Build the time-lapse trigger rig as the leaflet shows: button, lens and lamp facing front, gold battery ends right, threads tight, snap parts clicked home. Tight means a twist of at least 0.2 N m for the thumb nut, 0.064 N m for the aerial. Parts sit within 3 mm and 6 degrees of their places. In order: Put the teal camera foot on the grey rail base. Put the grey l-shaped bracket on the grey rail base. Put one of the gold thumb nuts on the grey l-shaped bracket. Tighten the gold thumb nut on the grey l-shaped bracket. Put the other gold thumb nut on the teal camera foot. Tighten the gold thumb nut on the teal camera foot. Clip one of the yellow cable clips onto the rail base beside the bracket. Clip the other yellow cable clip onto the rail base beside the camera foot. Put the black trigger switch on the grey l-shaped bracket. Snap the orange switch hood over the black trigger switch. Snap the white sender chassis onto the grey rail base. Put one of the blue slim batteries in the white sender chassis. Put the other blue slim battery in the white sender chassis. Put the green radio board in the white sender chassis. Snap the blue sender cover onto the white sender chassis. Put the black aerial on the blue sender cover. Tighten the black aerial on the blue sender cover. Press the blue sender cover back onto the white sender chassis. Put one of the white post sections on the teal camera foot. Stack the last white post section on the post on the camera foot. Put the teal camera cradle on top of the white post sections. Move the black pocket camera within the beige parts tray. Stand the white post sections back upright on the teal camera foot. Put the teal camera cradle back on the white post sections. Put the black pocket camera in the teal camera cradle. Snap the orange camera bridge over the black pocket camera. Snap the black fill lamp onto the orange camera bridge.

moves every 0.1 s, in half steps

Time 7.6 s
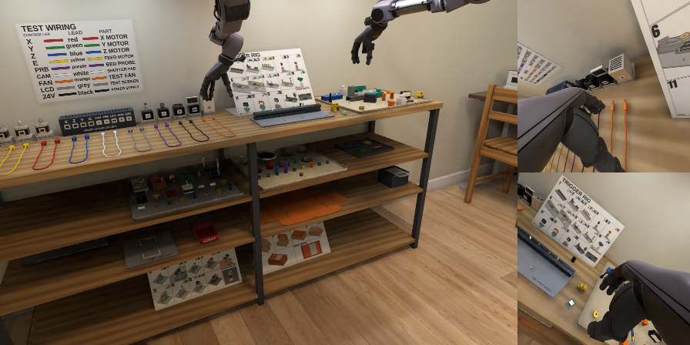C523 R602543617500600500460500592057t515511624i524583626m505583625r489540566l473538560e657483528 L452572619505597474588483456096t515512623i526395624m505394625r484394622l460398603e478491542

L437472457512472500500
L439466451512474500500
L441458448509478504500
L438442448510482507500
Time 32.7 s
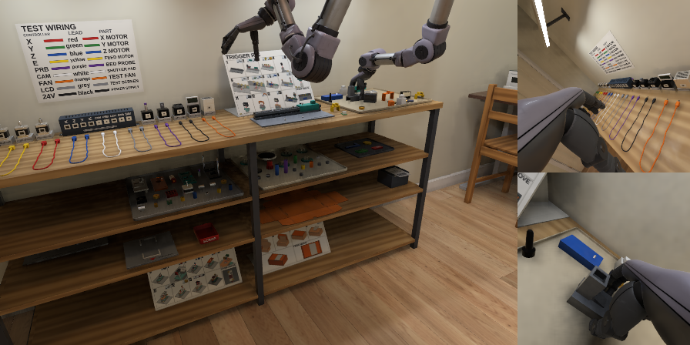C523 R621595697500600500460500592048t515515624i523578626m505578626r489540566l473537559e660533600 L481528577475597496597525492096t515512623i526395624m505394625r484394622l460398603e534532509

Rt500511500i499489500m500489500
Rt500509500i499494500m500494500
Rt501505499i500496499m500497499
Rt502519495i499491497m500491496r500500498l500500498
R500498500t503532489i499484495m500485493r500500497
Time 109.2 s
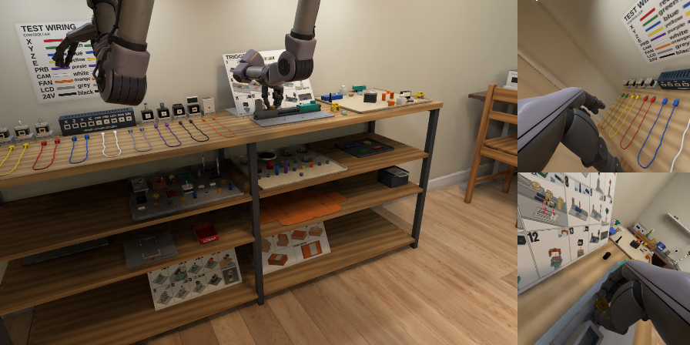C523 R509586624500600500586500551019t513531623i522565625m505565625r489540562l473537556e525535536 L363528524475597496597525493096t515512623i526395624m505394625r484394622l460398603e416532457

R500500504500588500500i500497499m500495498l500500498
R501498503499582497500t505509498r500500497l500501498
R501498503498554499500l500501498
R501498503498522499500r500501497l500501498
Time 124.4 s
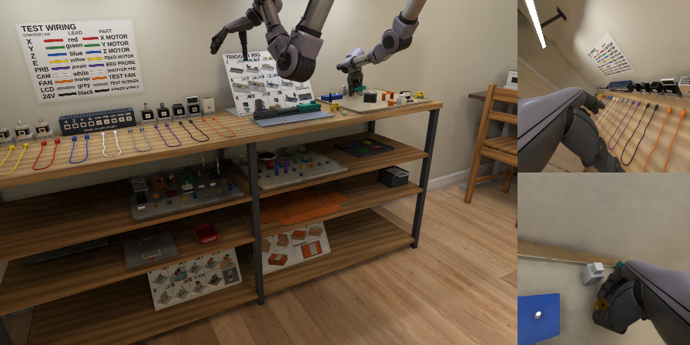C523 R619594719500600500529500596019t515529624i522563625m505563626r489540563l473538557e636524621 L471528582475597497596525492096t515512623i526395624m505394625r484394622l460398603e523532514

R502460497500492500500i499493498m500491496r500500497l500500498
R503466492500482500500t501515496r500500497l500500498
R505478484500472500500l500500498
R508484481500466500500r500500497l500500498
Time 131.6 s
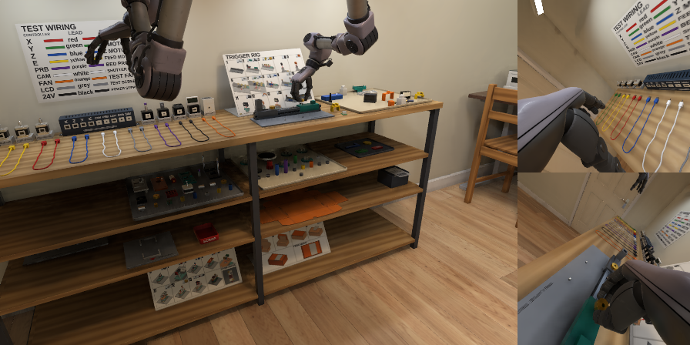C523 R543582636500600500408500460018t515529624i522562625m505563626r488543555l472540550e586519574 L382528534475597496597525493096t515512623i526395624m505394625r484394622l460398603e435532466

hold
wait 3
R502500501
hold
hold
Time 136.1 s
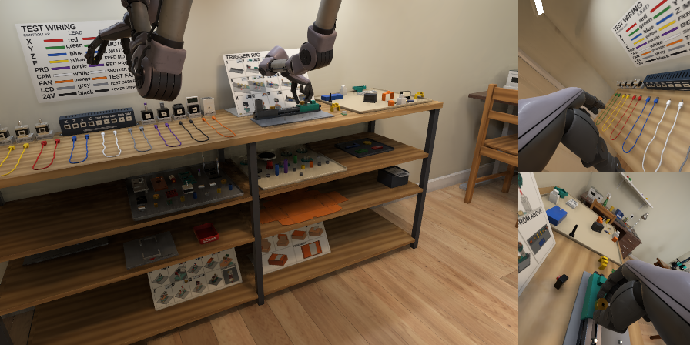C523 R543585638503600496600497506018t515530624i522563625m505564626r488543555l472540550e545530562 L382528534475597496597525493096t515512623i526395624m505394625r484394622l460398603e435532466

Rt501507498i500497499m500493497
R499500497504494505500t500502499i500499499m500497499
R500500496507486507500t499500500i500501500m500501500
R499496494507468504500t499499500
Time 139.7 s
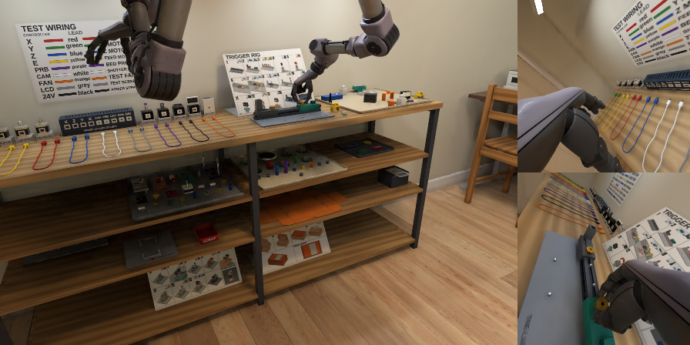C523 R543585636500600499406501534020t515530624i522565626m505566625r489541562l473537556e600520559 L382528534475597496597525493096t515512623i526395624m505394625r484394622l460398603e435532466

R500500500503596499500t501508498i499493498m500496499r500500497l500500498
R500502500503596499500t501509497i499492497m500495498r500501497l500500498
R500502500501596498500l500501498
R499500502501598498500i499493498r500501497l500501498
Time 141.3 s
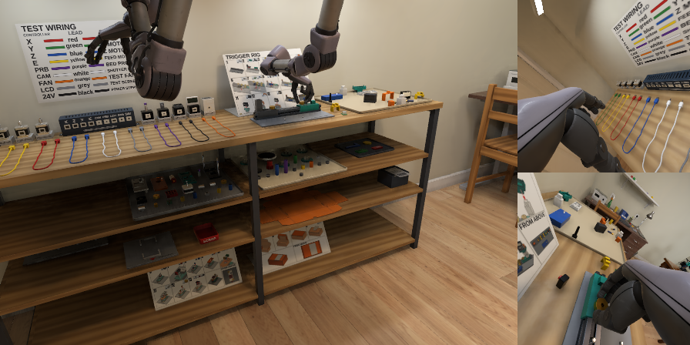C523 R543584637500600500600500508019t515530624i522563625m505564625r488543555l472539551e548532559 L382528534475597497596525493096t515512623i526395624m505394625r484394622l460398603e435532466

hold
R500500500500500500500
hold
Rt501508498i500496499m500498499l500501500
R499500497500494500500t500503500i500499500m500499500
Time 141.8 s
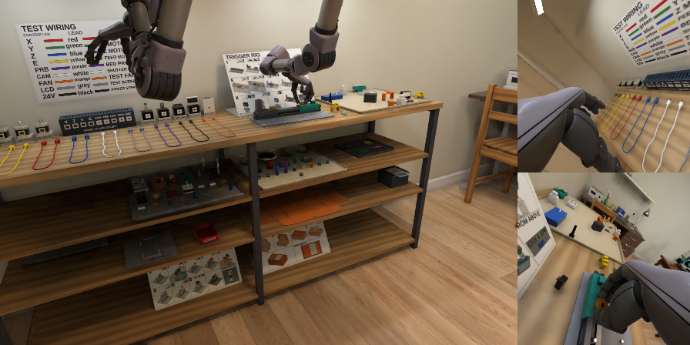C523 R543584637500600500600500506019t515530624i522563625m505564625r488543555l472540551e547531560 L382528534475597496597525493096t515512623i526395624m505394625r484394622l460398603e435532466

R499498497500484500500t500499500i500501500m500501500l500499500
R499496497500466500500l500499500
R500494500500446500500t500499500m500501500
R500496500502420501500t500499500i500501500m500501500
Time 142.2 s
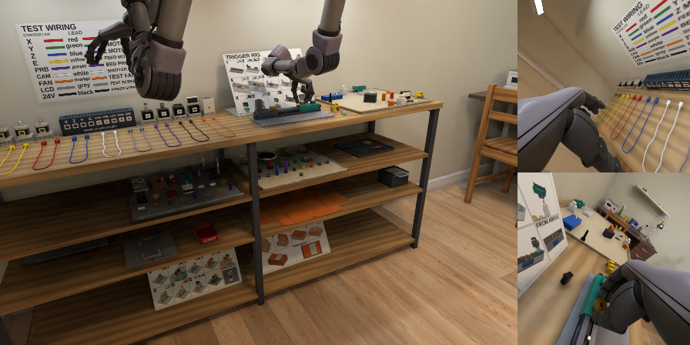C523 R543584637500600500595500530022t515528624i522565625m505566625r488543555l472539551e551534554 L382528534475597496597525493096t515512623i526395624m505394625r484394622l460398603e435532466

R501498498502400501500t500497500i500503500m500503500
R500500496502392501500t500496500i501505500m500505500r500499503l500499502
R501498498502388501500t500496500m500504500r500497506l500499504
R501498498502386501500i500503500m500502500r500497507l500499505
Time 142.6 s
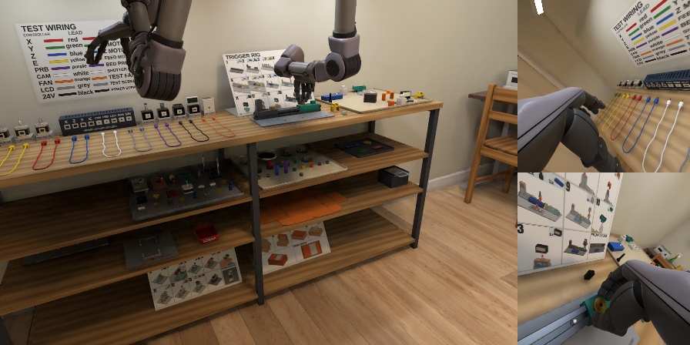C523 R543584637500600499549500587031t515524624i522569625m505570625r488542558l473538553e567537541 L382528534475597496597525493096t515512623i526395624m505394625r484394622l460398603e435532466

R501498498502386501500r500499506l500499505
R501498498501388503500r500500504l500500504
R503498499501388503500r500500503l500500503
R504498500501386503500
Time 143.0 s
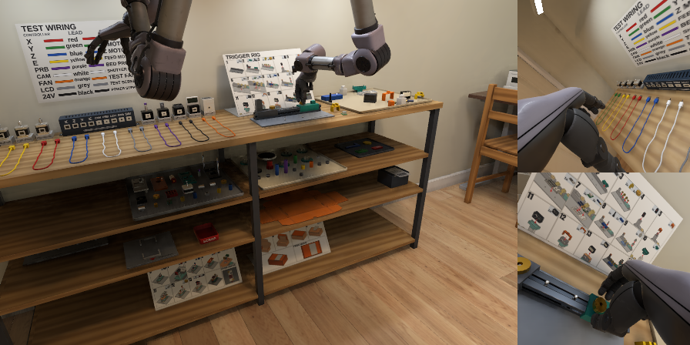C523 R543584636501600500468501595033t515523624i523571625m505571625r489540565l473538559e589531542 L382528534475597496597525493096t515512623i526395624m505394625r484394622l460398603e435532466

R503498502501388503500
R502500501498388503500
R502502501498394503500
R501502503498390503500
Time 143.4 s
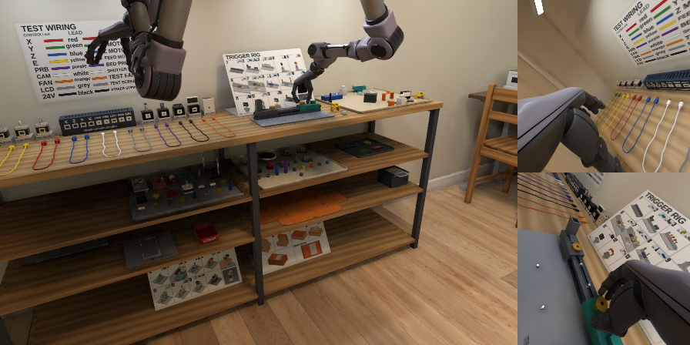C523 R544584636501600500410501543033t515523624i523571625m505571625r489540566l473538559e601521556 L382528534475597496597525493096t515512623i526395624m505394625r484394622l460398603e435532466

R501502503499392502500
R498500503498428503500
R497498501498472503500
hold
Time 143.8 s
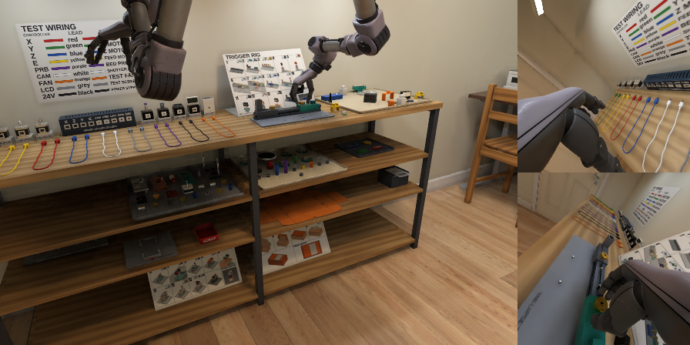C523 R543585637500600501400500492033t515523624i523571625m505571625r489540566l473538559e594519567 L382528534475597496597525493096t515512623i526395624m505394625r484394622l460398603e435532466

hold
R500500500498504499500t500502500i500498500m500499500
R500500500498508499500t500505500i499495500m500496500
R500500500500512500500i499495500m500495500
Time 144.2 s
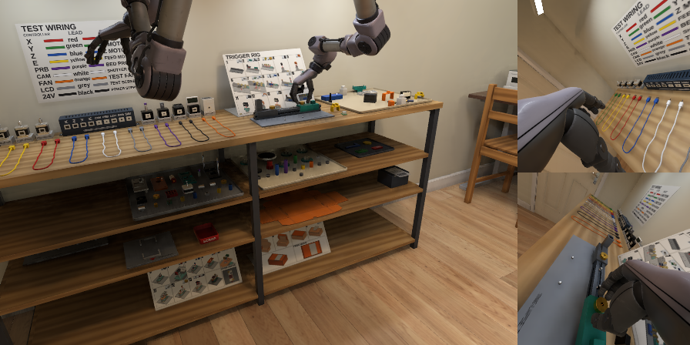C523 R543585636500600500400500494029t515525624i522569626m505569625r489540566l473538559e595519567 L382528534475597496597525493096t515512623i526395624m505394625r484394622l460398603e435532466

R500500500500516500500t500505500i499494500m500495500
R500500500500524500500t500501500i500499500m500498500
R500500500500536500500t500503499i500498499m500499499
R500502500500562500500t500507498i500496499m500497499r500500497l500500498
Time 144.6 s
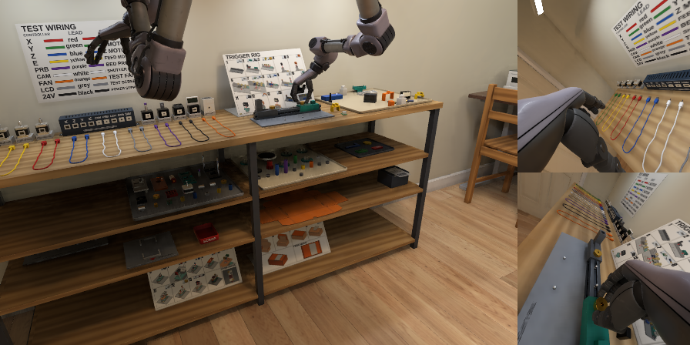C523 R543585636500600500400500509022t515528624i522565626m505566625r489540566l473538559e598519563 L382528534475597496597525493096t515512623i526395624m505394625r484394622l460398603e435532466

R500502500500586500500t501510497i500495498m500496498
R499500497502596501500r500500497l500500497
R498500499502598501500t501509498i499493499m500496499r500500497
R497500501501600498500t501508498i499493499m500495499l500500498
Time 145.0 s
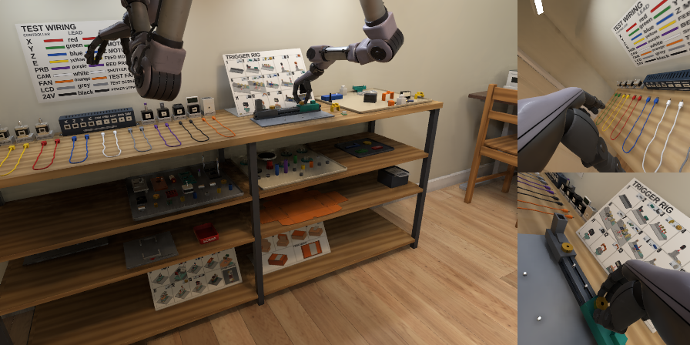C523 R543585636500600499424500565019t515531623i522565625m505565624r489540562l473538557e599525549 L382528534475597496597525493096t515512623i526395624m505394625r484394622l460398603e435532466

R497500501501600498500r500500497l500500498
R497502501501600498500r500501497l500500498
R499502502501602498500
R499502502499602497500t502509498r500501498l500501498
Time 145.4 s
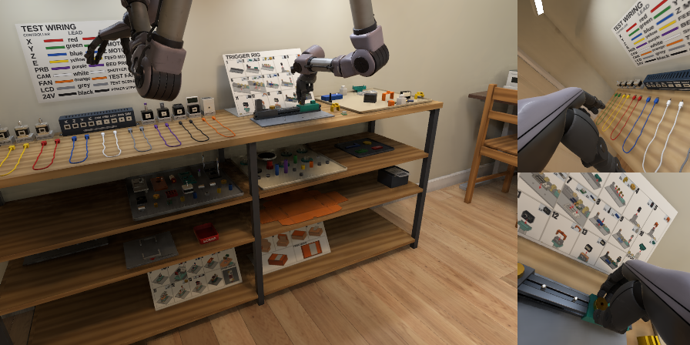C523 R543585637499600500495500600019t515530624i522564626m505564625r488541558l473538554e583534540 L382528534475597496597525493096t515512623i526395624m505394625r484394622l460398603e435532466

R499502502499602497500
R499502502499600497500m500497499r500501498l500501498
R499502502499600497500
R499502502499602497500
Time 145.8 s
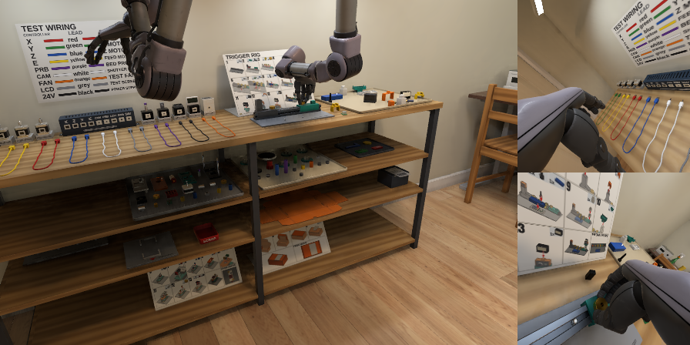C523 R543585637499600501564500577019t515530624i522563625m505564625r488542556l473539552e563537543 L382528534475597496596525493096t515512623i526395624m505394625r484394622l460398603e435532466

R499500502497602498500i500495498r500501499l500501499
R499500502497602498500
R499500502497592498500
R500500500498558499500
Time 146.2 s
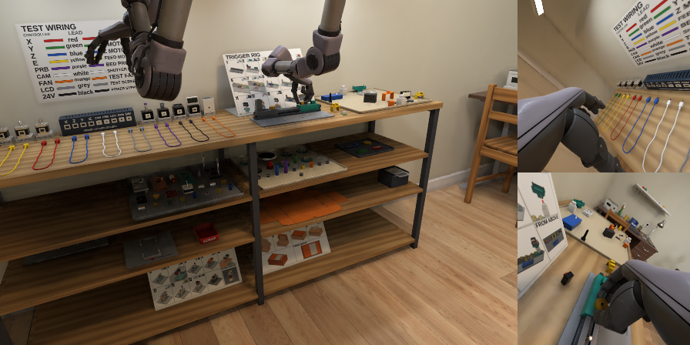C523 R543585637499600501599501516019t514530624i522563625m505564625r488543555l472540551e549533557 L382528534475597496596525493096t515512623i526395624m505394625r484394622l460398603e435532466

R500500500498522499500
hold
Rt502508498i500496499m500498499
Rt502505499i500498500m500499500
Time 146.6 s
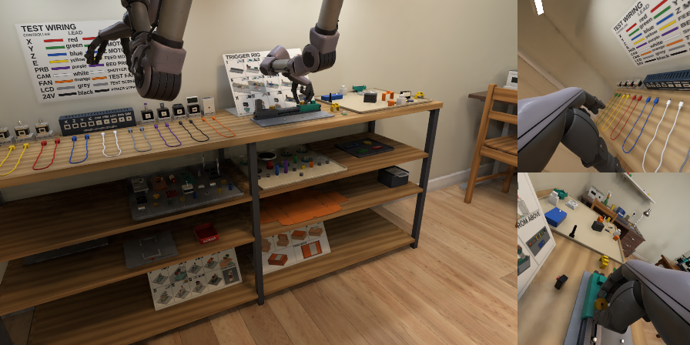C523 R543585637500600501600500506019t515530624i522563625m505564625r488543555l472540551e547531559 L382528534475597496597525493096t515512623i526395624m505394625r484394622l460398603e435532466

R500500500498494499500t501502500i500499500
R500498500500486500500t500499500i500500499m500501500
R500496500500466500500i500500499
R498494499500446500500t500499500i500501500
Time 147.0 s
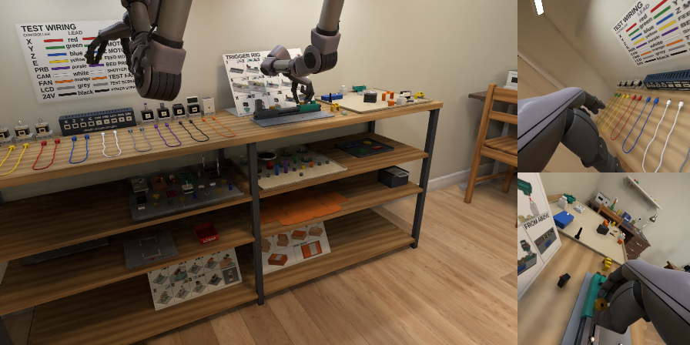C523 R543584637500600500598500519022t515528624i522564625m505565625r488543555l472540551e549533557 L382528534475597496597525493096t515512623i526395624m505394625r484394622l460398603e435532466

R498494499500422500500m500501500
R499498497500402500500t500497500i500503500m500503500
R502500497502392501500t500496500i500504500m500505500
R502500497502390501500t500496500m500503500r500498504l500499503
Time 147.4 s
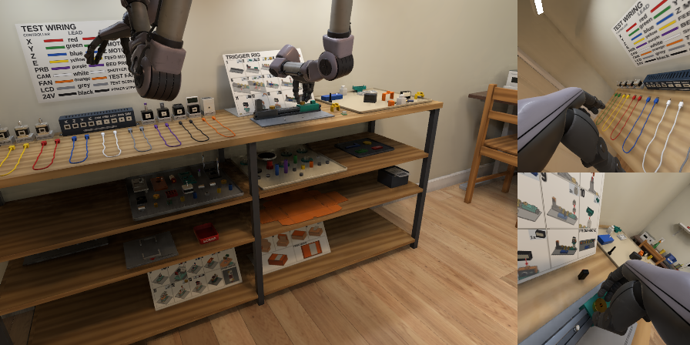C523 R542584637500600499565500576027t515526624i522568625m505569625r488543555l472540551e561537544 L382528534475597496597525493096t515512623i526395624m505394625r484394622l460398603e435532466

R502500497502390501500m500502500r500497506l500499504
R501500498501388503500i500501500r500497507l500499504
R503500499501388503500i500501500r500499506l500499505
R503498499501390503500r500500504l500499504
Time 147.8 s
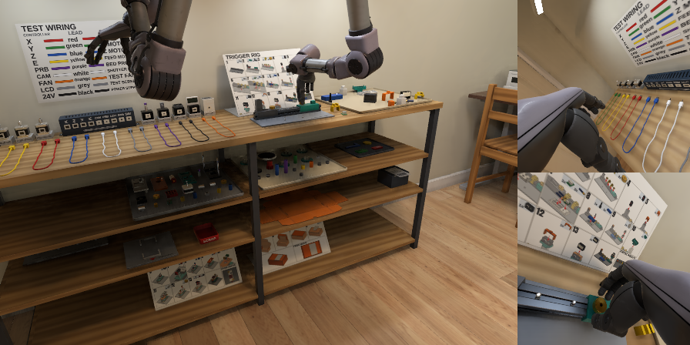C523 R543584636501600500500500600031t515524624i523570625m505570625r489540562l473539555e583534540 L382528534475597496597525493096t515512623i526395624m505394625r484394622l460398603e435532466

R503498499501390503500r500500503l500499503
R503498499499390502500
R504500500499392502500r500500501l500500501
R503504502498392503500
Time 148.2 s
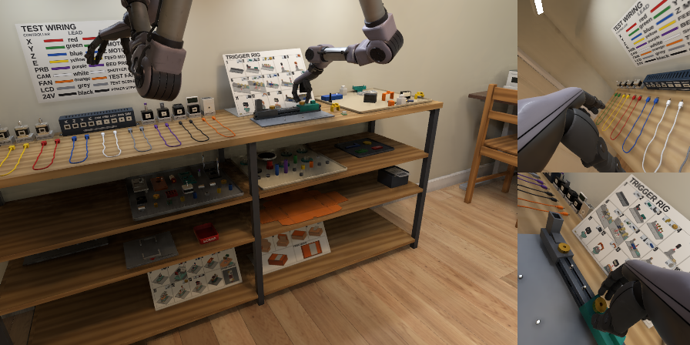C523 R543584636502600501421501562032t515524624i523570625m505571625r489540566l473538559e600523551 L382528534475597496597525493096t515512623i526395624m505394625r484394622l460398603e435532466

R502504504498390503500
R501502503498398503500
R497500501498432503500
hold
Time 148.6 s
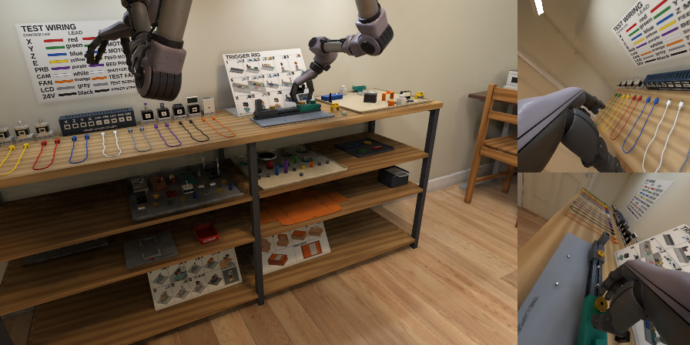C523 R543585637500600501400500498032t515524624i523570625m505571625r489540566l473538559e596519566 L382528534475597496596525493096t515512623i526395624m505394625r484394622l460398603e435532466

R501500498
hold
Rt500502500i500499500m500499500
R500500500500502500500t500505500i500496500m500495500
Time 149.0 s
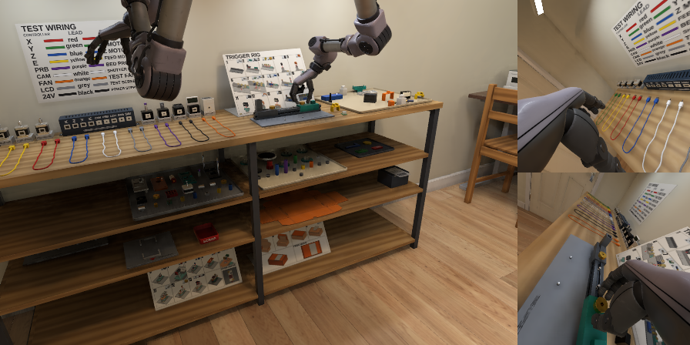C523 R543585637500600500400500497031t515524624i523570625m505570625r489540566l473538559e595519567 L382528534475597496597525493096t515512623i526395624m505394625r484394622l460398603e435532466

R500502500500506500500
R500502500500512500500t500504500i500496500m500495500
R500500500500516500500t500503500i500496500m500496500
R501500498500524500500i500499500m500499500
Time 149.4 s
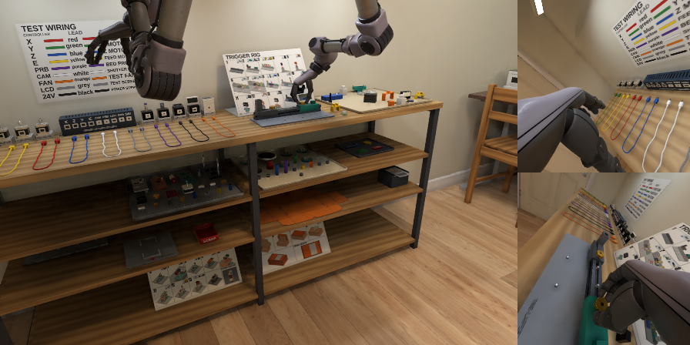C523 R543585637500600500400500504022t514528624i522566625m505565625r489540566l473538559e597519565 L382528534475597496597525493096t515512623i526395624m505394625r484394622l460398603e435532466

R501500498500538500500t501507498i500498499m500498498r500501498l500500498
R501502498498562499500t502511497i500496499m500496498r500500497
R500502500498584499500m500495498r500500497l500500497
R498500499500594500500i500495499m500493498r500500497
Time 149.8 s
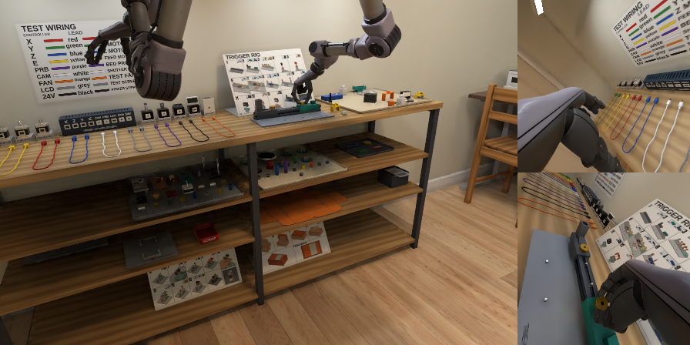C523 R543585637500600499411501546020t515531624i522566625m505565625r489540563l473538557e601521556 L382528534475597496597525493096t515512623i526395624m505394625r484394622l460398603e435532466

R498500499503596499500i500494499r500500497l500500498
R497500501503600499500r500500497l500500498
R497500501501600498500r500500497l500500498
R497500501501596498500
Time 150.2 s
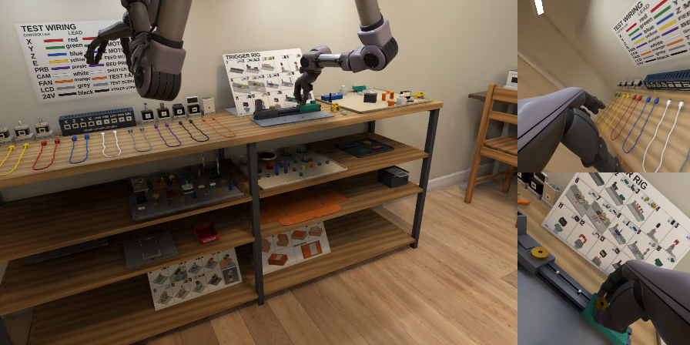C523 R543585636499600499463501593019t515530624i522565625m505564625r489540559l473538554e591530543 L382528534475597496597525493096t515512623i526395624m505394625r484394622l460398603e435532466

R497502501501598498500m500495498r500501497l500501498
R499502502501598498500
R499500502499600497500
R499500502499600497500m500496499r500501499l500501498
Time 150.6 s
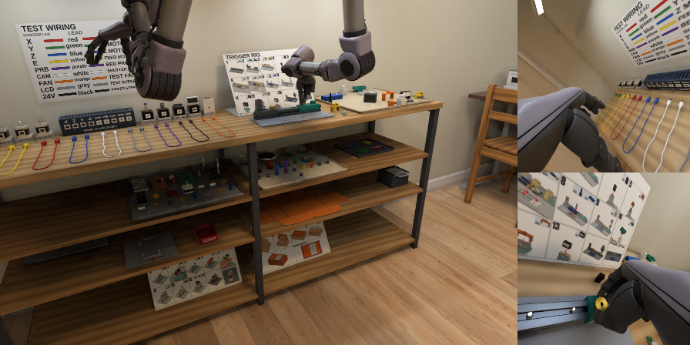C523 R543585637499600500534500594019t515530624i522564625m505564625r488541557l473539553e572536540 L382528534475597496596525493096t515512623i526395624m505394625r484394622l460398603e435532466

R498502503499598497500
R499502502498600499500
R499500502498598499500
R499500502497600498500
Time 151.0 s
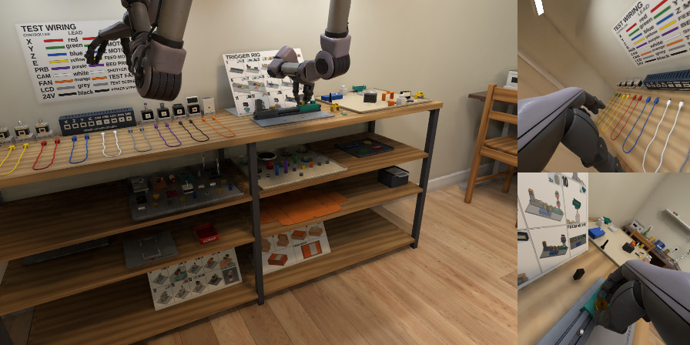C523 R543585637499600501588501548019t514530624i522564625m505564625r488542556l472539551e555535549 L382528534475597496596525493096t515512623i526395624m505394625r484394622l460398603e435532466

R499500502497592498500
R499500502497560498500
R500500500498522499500
R500500500498504499500
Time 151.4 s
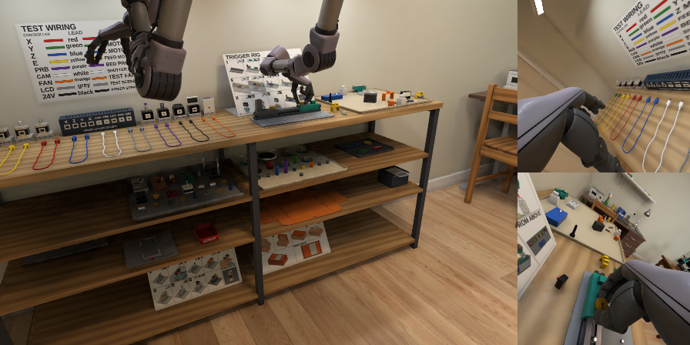C523 R543585637500600501600500506019t514530624i522564625m505564625r488542556l472539551e547532559 L382528534475597496597525493096t515512623i526395624m505394625r484394622l460398603e435532466

hold
hold
R500500500500494500500t502508498i500498499m500497499r500501500l500501500
R500498500500486500500t501503500i500499500m500499500
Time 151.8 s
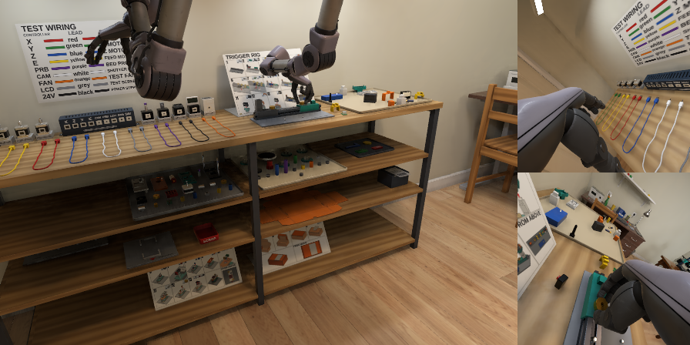C523 R543585637500600500600500508019t514530624i522564625m505564625r488542556l472540551e547532559 L382528534475597496597525493096t515512623i526395624m505394625r484394622l460398603e435532466

R500496500500466500500t500499500i500501500m500501500r500499500l500499500
R500492500500446500500r500499500l500499500
R500494500500420500500t500499500m500501500
R499498497500402500500i500501500m500501500
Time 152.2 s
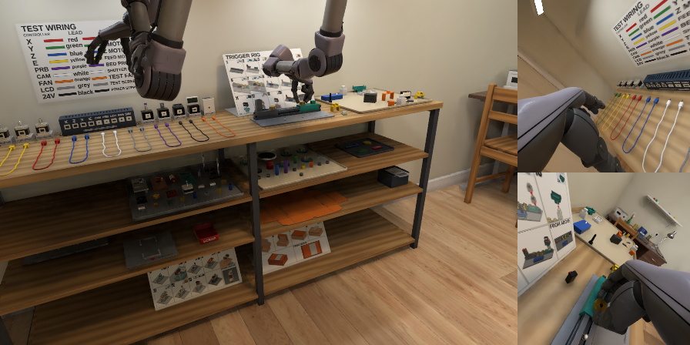C523 R543584637500600500589500545022t514528624i522565625m505565625r488542556l472539551e553535551 L382528534475597496597525493096t515512623i526395624m505394625r484394622l460398603e435532466

R500500496502392501500t500497500i500503500m500503500
R501500498502392501500t500496500i500505500m500505500r500499503l500499502
R501500498502390501500t500496500r500499505l500499504
R501500498501390503500r500500506l500499505
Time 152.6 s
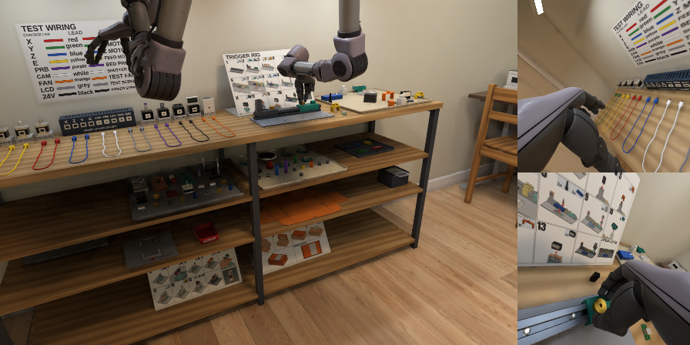C523 R543584637501600500530500595030t514524624i522569625m505570625r488541559l473538553e572536540 L382528534475597496597525493096t515512623i526395624m505394625r484394622l460398603e435532466

R502500497501392503500i500501500r500499506l500499505
R503500499501390503500r500499505l500499504
R503500499499392502500t501499500l500500503
R503498499499392502500
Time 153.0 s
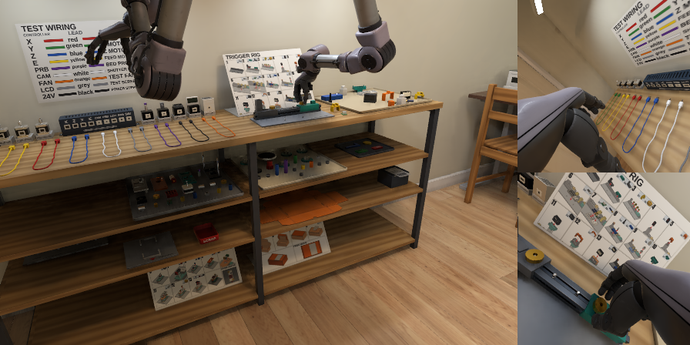C523 R543584636501600500452500588032t515523624i523570625m505571625r489540565l473537558e593529544 L382528534475597496597525493096t515512623i526395624m505394625r484394622l460398603e435532466

R503500499498392503500
R504504500498390503500
R502504504498390503500
R501502503498398503500
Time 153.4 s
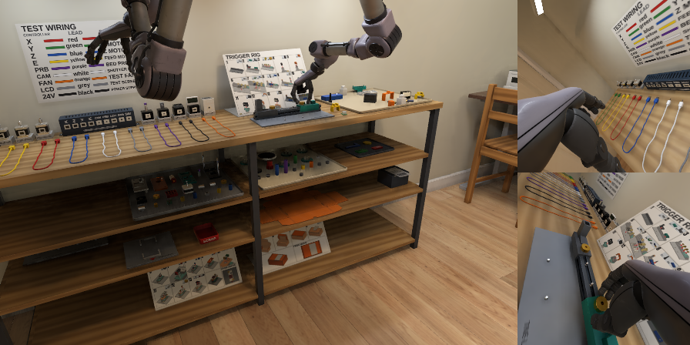C523 R544585636501600501407501536033t515523624i523570625m505571625r489540566l473538559e600520560 L382528534475597496597525493096t515512623i526395624m505394625r484394622l460398603e435532466

R497500501498436503500
R498498499498474503500
hold
R502500501498500499500
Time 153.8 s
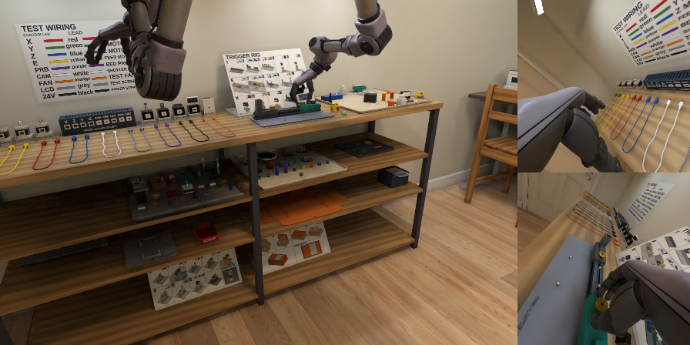C523 R543585636499600501400499498033t515523624i523570625m505571625r489540566l473538559e596519566 L382528534475597496597525493096t515512623i526395624m505394625r484394622l460398603e435532466

hold
hold
R500500500500504500500t500502500i500499500m500498500
R500500500500508500500t500505500i500495500m500495500
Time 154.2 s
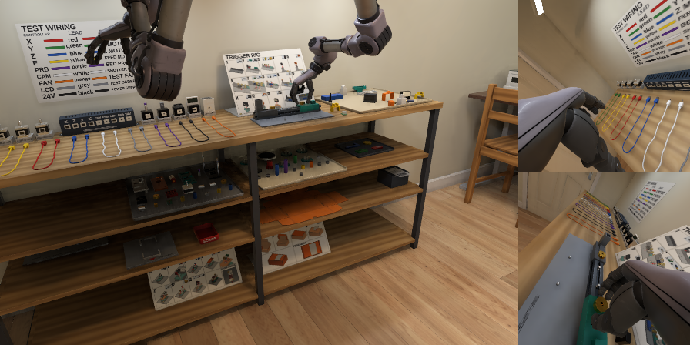C523 R543585637500600500400500499032t515523624i523570625m505570625r489540566l473538559e595519566 L382528534475597496597525493096t515512623i526395624m505394625r484394622l460398603e435532466

R500500500500510500500m500495500
R500500500500516500500t500504500i500495500m500495500
R500500500500526500500t500504500i500496500m500496500
R500500500500538500500t500503499i500498499m500498499
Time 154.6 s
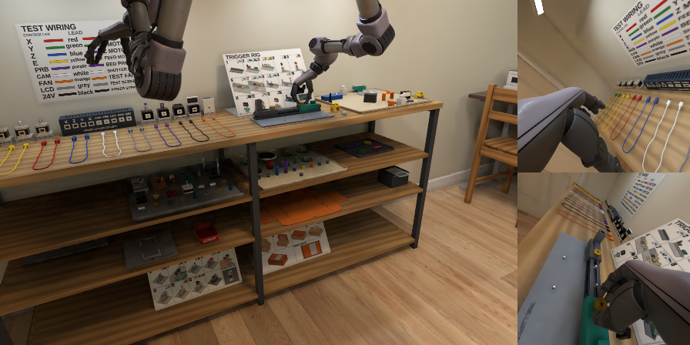C523 R543585637500600500401500512022t515528624i522565626m505564626r489540566l473538559e598520564 L382528534475597496597525493096t515512623i526395624m505394625r484394622l460398603e435532466

R500502500500560500500t501507498i500497499m500497498r500500497l500500498
R501502498500582500500t501507498
R499500497500594500500t501507498i500496499r500500497l500500497
R497500498500598500500t501507498i500495499m500496499r500500497
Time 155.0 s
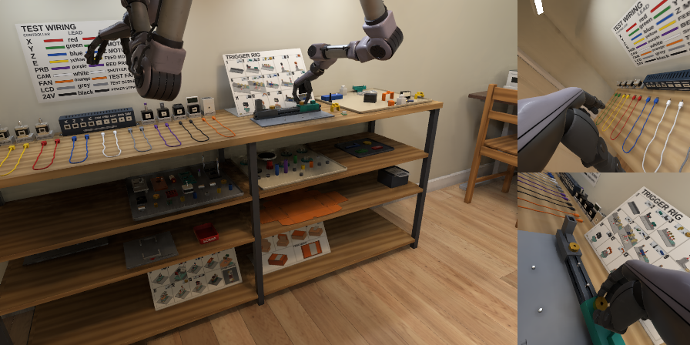C523 R543585637500600499421500562020t515530624i522566625m505564625r489540563l473538557e600523552 L382528534475597496597525493096t515512623i526395624m505394625r484394622l460398603e435532466

R496502500501598498500t501508498i500494498l500500498
R497502501501600498500t501509498i499494498m500495498r500500497l500500498
R497500501501598498500r500501497l500500498
R497500501501598498500t502510498l500501498
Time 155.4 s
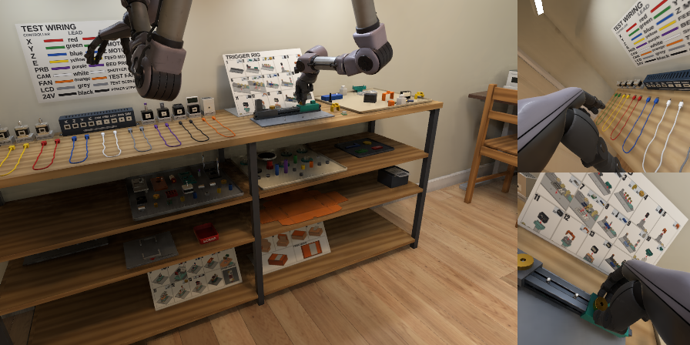C523 R543585637499600499482501598020t514530624i522565625m505564625r489540559l473538554e586533541 L382528534475597496597525493096t515512623i526395624m505394625r484394622l460398603e435532466

R497502501501596498500
R496500502501598498500m500496499r500501498l500501498
R496500502499598497500
R496500502498598499500
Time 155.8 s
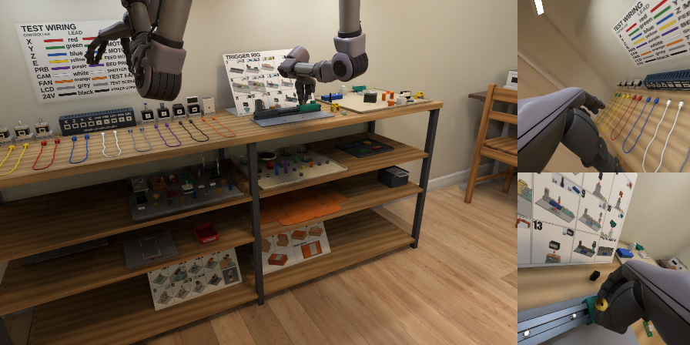C523 R543585637499600500551500586020t514529624i522564625m505564625r488542557l473539552e567537541 L382528534475597496597525493096t515512623i526395624m505394625r484394622l460398603e435532466

R498502503498598499500t503510497r500501499l500501499
R498502503497596498500
R498500503497598498500
R498500503498592499500
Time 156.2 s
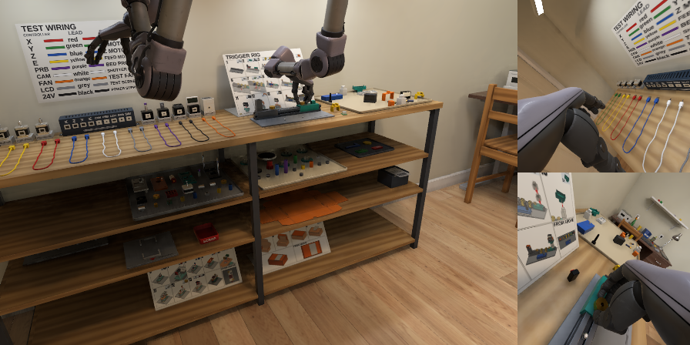C523 R543585637499600501595501532020t515529624i522564624m505564625r488543556l472540551e551534553 L382528534475597496596525493096t515512623i526395624m505394625r484394622l460398603e435532466

R499500502498558499500
R499500502497522498500
R498500499
hold
